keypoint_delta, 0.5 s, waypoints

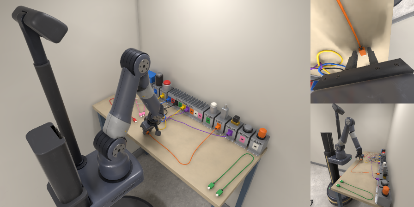R -71 922 957, -27 91 31, -77 -1 -64, 32. Base. Camera 939, -2 60 80, 100 3 0

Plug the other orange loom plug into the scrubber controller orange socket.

R500501499476499480525499521 B500500500
